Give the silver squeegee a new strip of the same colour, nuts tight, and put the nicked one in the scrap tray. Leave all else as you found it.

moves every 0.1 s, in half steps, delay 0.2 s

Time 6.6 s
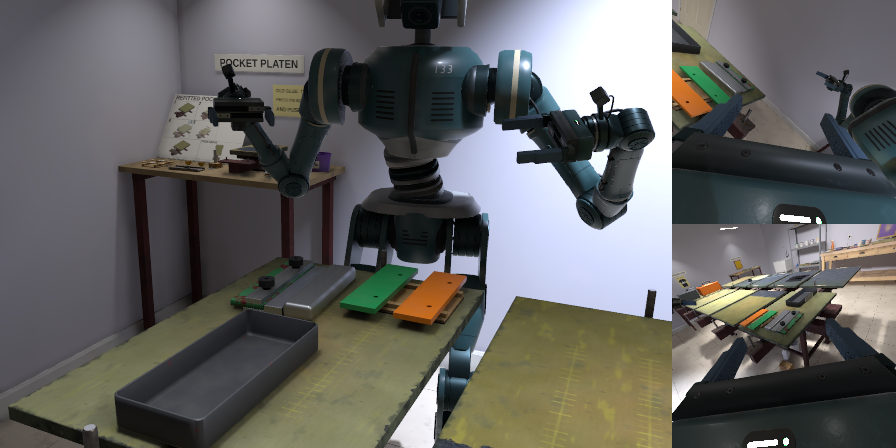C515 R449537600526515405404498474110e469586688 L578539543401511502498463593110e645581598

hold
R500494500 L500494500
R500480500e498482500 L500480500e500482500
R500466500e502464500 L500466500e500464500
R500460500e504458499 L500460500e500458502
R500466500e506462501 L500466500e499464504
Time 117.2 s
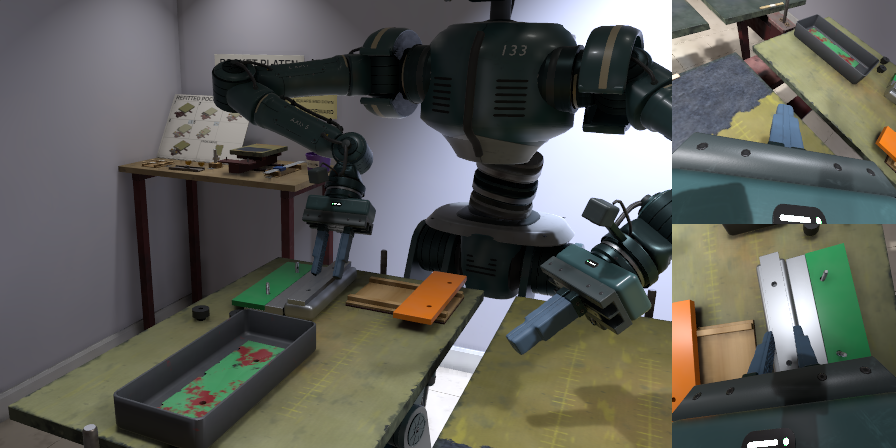C515 R494589500480583449407500537027e449517570 L547575408420557480476500597000e649543467

R497468517
R496488528500502500500
R497498523
hold
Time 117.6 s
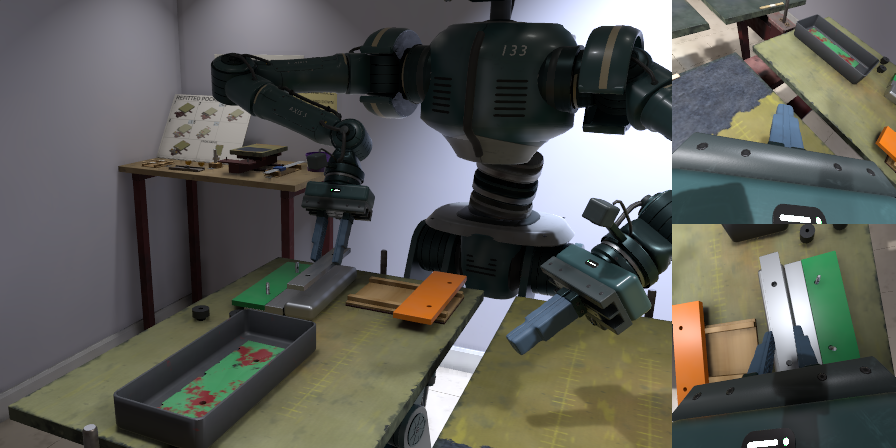C515 R493583503480584449407500538027e448514574 L547575408420557480476500597000e649543467

hold
hold
R470500503
R440502507
R429502509500498500500
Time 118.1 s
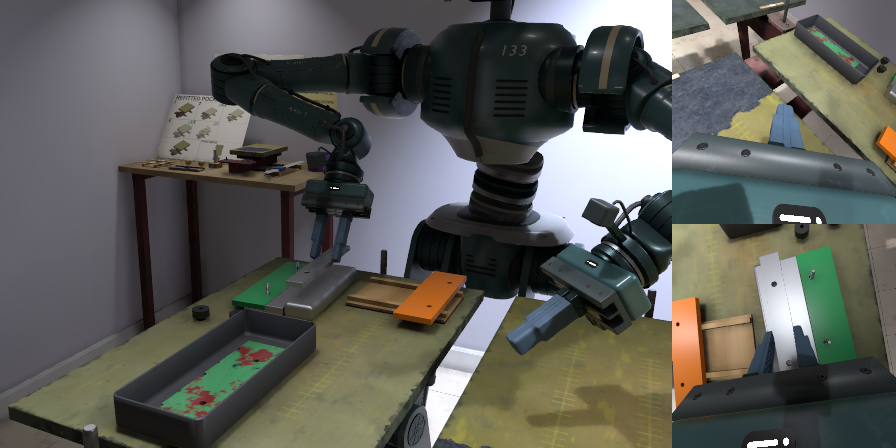C515 R493583504480584450407500538027e447514578 L547575408420557480476500597000e649543467

R436500508
R462500503
R487500501
hold
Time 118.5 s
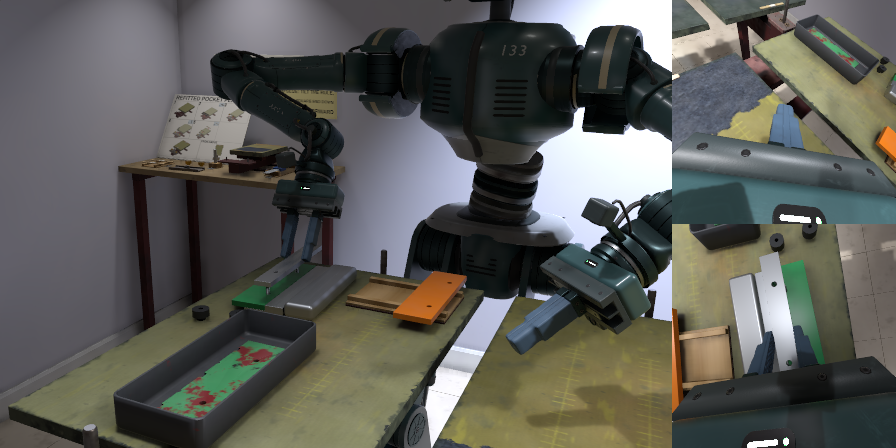C515 R478584506480584450407500537027e446512590 L547575408420557480476500597000e649543467

hold
R501502501
R501506501
R503512500
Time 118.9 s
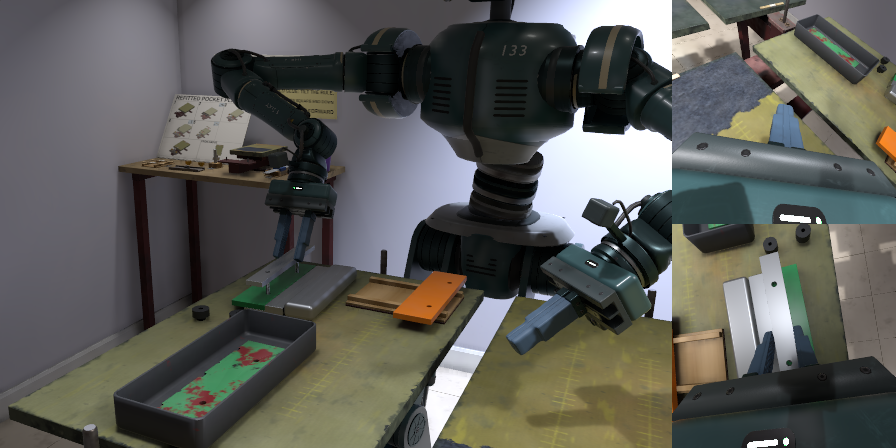C515 R478584507480584450407500537027e446512590 L547575408420557480476500597000e649543467

R501514499
R500516500
R501514501
R501508501
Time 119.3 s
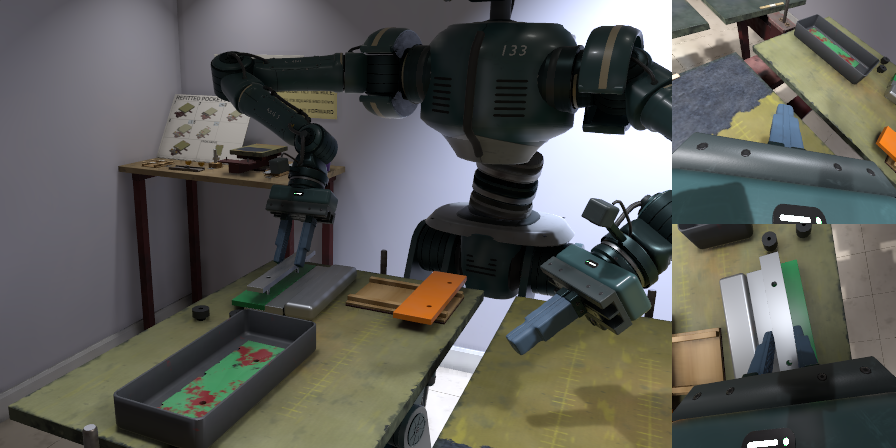C515 R478587507480584449407500538027e446514589 L547575408420557480476500597000e649543467

hold
hold
R500512500
R500520500
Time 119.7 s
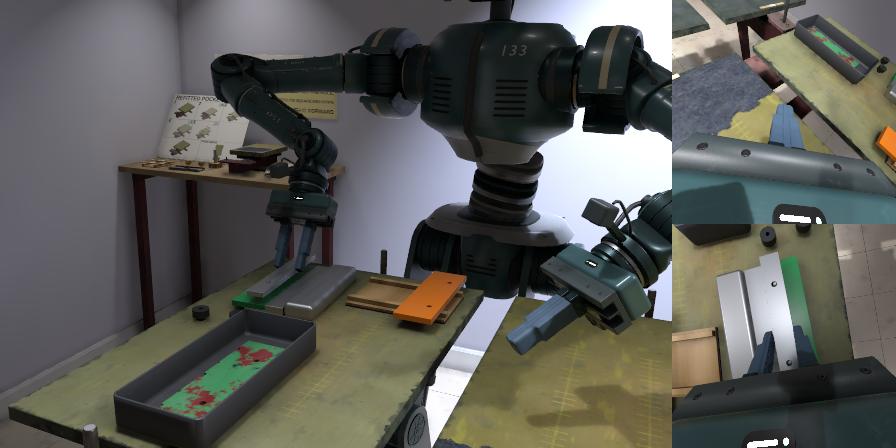C515 R478588507480584450407500537027e446514589 L547575408420557480476500597000e649543467

R500514500
R500504500
hold
hold
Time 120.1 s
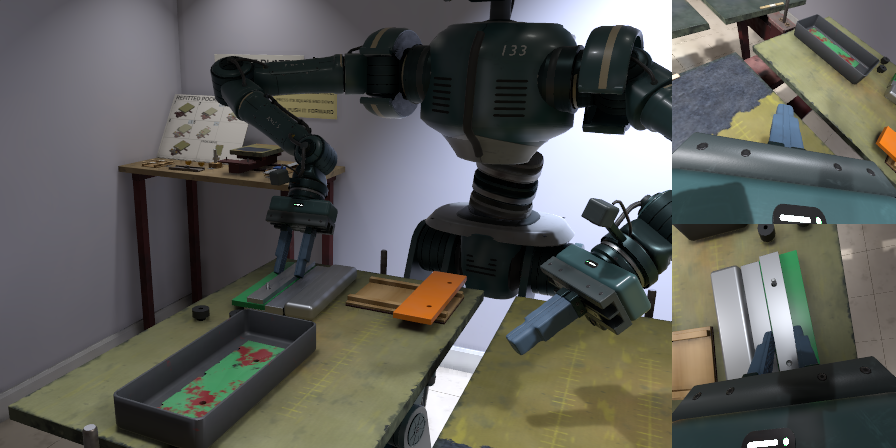C515 R478591507480584449407500537027e446516588 L547575408420557480476500597000e649543467

R501502501501500499515
hold
hold
R500502500500500500500
R499486499 L488500514500504500500
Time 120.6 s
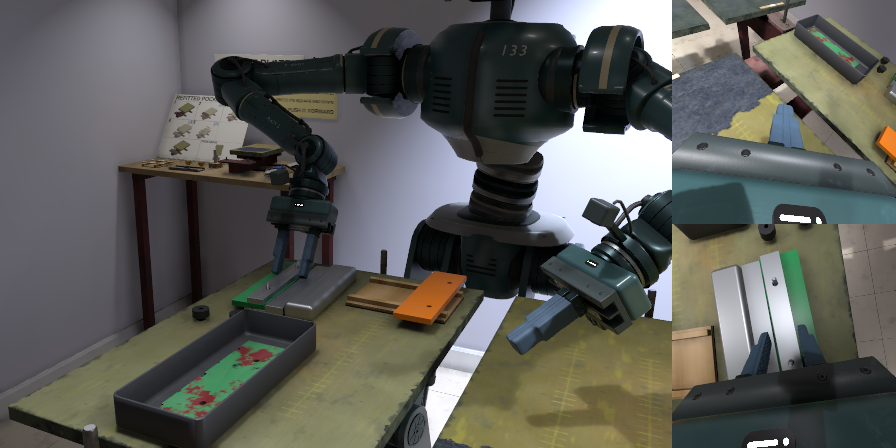C515 R478591507480584449407500537042e446516588 L547575408420557480476500597000e649543467

R497458500 L466502537500510500500
R493444493501512499500 L446502559500516500500
R488456481507532496500e501472458 L433502575500520500500
R485476473511548495500 L427502580500522500500
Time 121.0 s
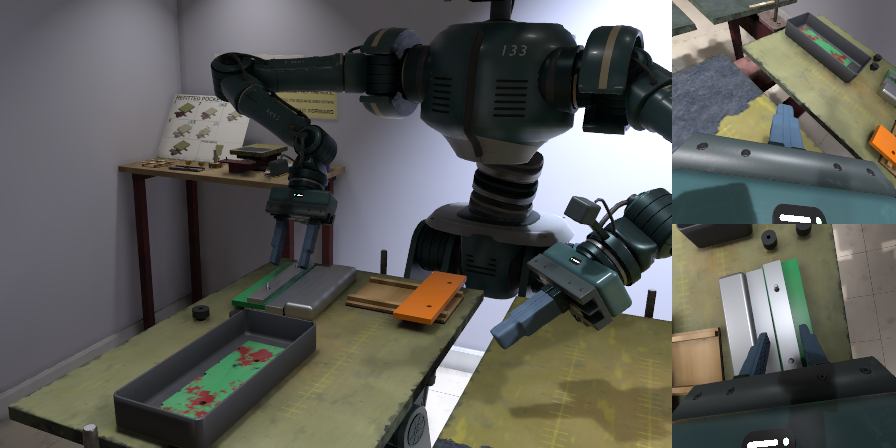C515 R477584506479584450409501541042e446513589 L541576416419557486483500598000e647544466

R482492470513556493500 L427504583500524500500
R482500470512560492500 L427504586500524500500
R482502467510564490500 L426502584500524500500
R484502466509566486500 L427502583500524500500
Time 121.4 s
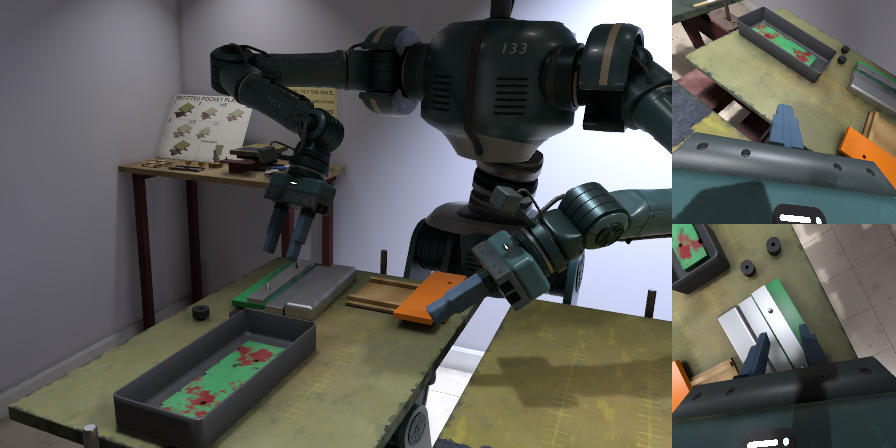C515 R474580500467589469433500574042e448510573 L524576434418557500500500600000e638547465

R484502463507568485500e523504437 L427502583500522500500
R485502461505570485500e527506438 L427502583500522500500
R487500457503574483500e525510448 L427504583500524500500
R486500456500578483500e528516448 L427502583500524500500
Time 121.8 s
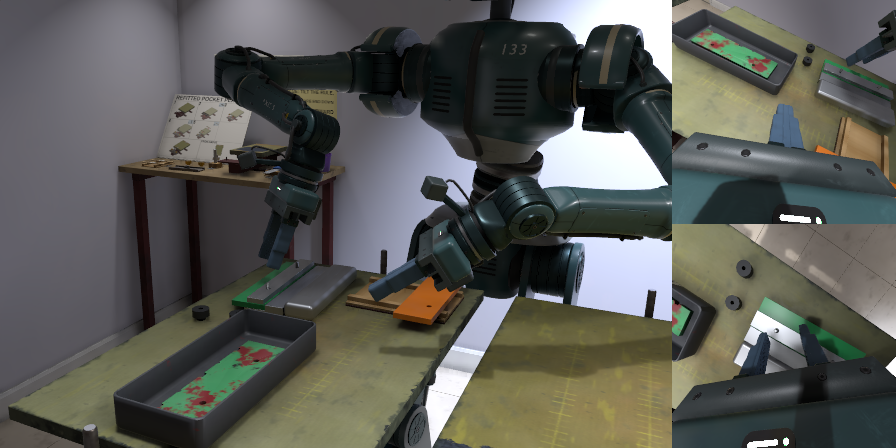C515 R470581492468594493479501598042e453512559 L508577453419557515518500598000e624550465

R486502453498580483500e528518454 L429502584500522500500
R487502449493582481500e528516457 L439508572500520500500
R486502444489586480500e528518460 L455518554500514500500
R483500439486590483500e529518464 L472520532500508500500
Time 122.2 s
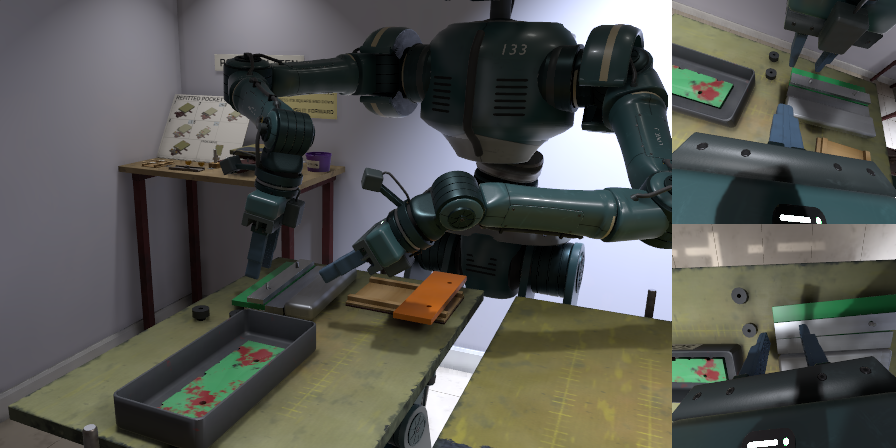C515 R467581481483598507540500592042e460515549 L492578470423557528534500594000e608552467

R482504437483594485500e529514464 L490510512
R486518447485578490500
R491540467489546494500 L501500499500500500500
R495542486493520498500
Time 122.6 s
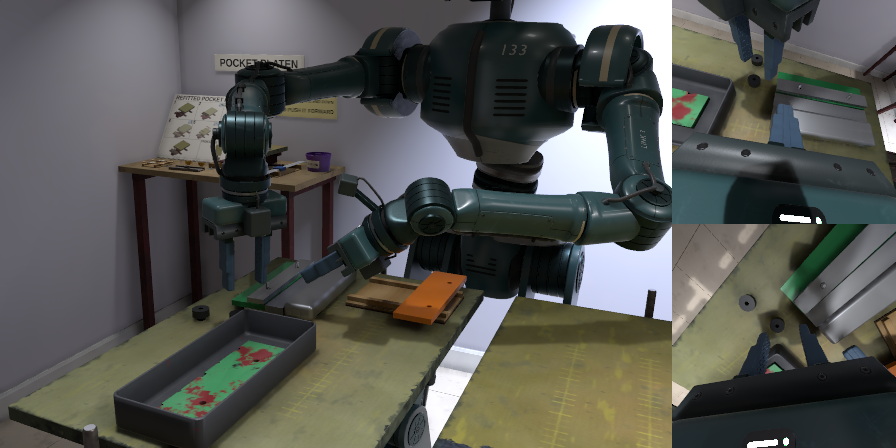C515 R464583469498600503588500547042e466519541 L489581475424557531538500593000e604553468

R496522496497506500500
hold
hold
R496520510 L497522503500498500500
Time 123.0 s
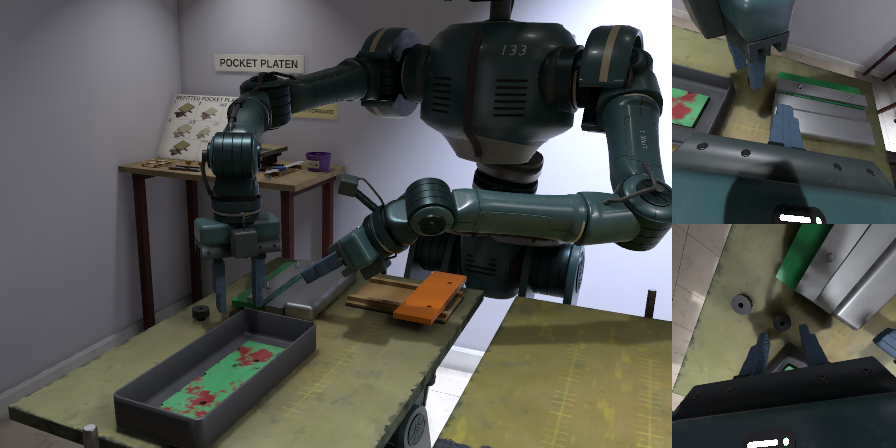C515 R463589467500600500592500539042e468522540 L489581475424557531538500592000e604553468

R492538518 L497544506500494500500
R494540514 L497548506
R497530506 L499538501
R500518500 L500534500
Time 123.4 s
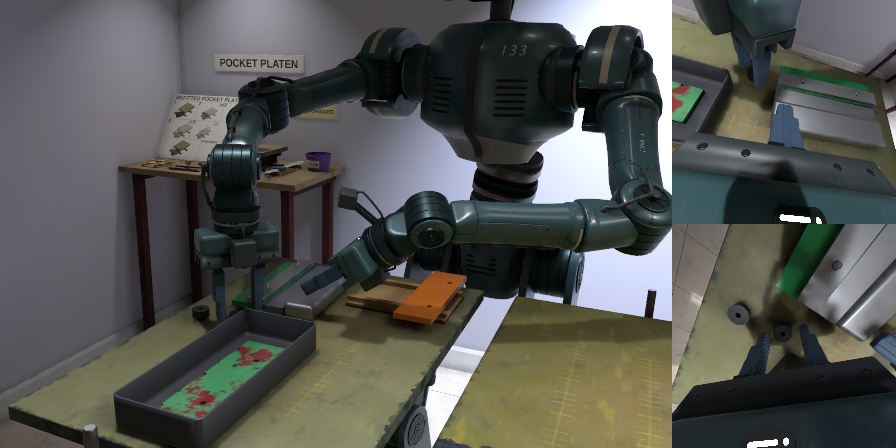C515 R462595469500600500592500539042e466525542 L488588476424557529536500593000e604556470

L501538499499500499500
L504542499
hold
hold
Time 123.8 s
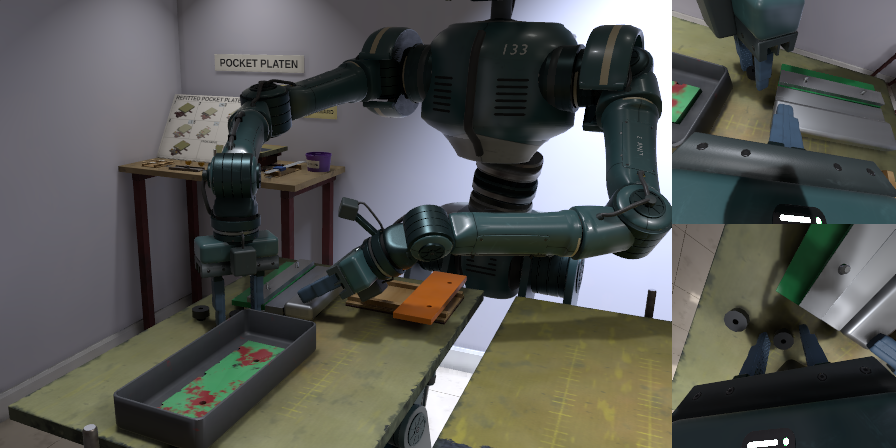C515 R462596469499600500592501539042e467526542 L487589476421554529535502593000e604558472

R500506500501500499460
R500506500501500499460
R499506499500500500463
hold
